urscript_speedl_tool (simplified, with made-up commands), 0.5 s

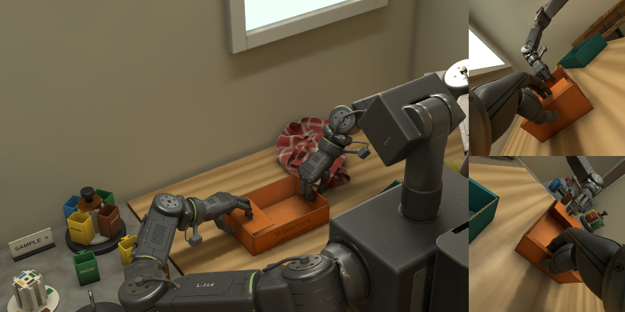R 132 1142 1463, 0 100 0, -85 0 -52, 0, tips 13 34 103, 16 47 104, 6 47 104, -8 37 47, -18 35 42. L -48 1122 1358, 45 85 27, -73 53 -44, 33, tips 13 -18 104, 20 -63 105, 5 -65 105, -8 -33 55, -18 -33 50. Base. Camera 1186, -3 57 82, 100 5 0

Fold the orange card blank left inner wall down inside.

right: speedl(in_tool([0.000, 0.000, 0.000, 0.00, 0.00, 0.00]), a=5)
right: rq_move(255)
right: set_thumb([0.000, 0.000, 0.000])
right: set_index([0.001, 0.003, 0.001])
right: set_middle([0.000, 0.000, 0.000])
right: set_ring([0.000, 0.000, 0.000])
right: set_little([0.000, 0.000, 0.000])
left: speedl(in_tool([0.000, 0.003, 0.020, -0.45, 0.00, 0.00]), a=5)
left: rq_move(193)
left: set_thumb([0.000, -0.005, 0.000])
left: set_index([0.000, 0.007, 0.000])
left: set_middle([0.000, 0.005, -0.002])
left: set_ring([0.000, -0.002, -0.004])
left: set_little([0.000, 0.000, -0.002])
set_base([0.000, 0.000, 0.000])
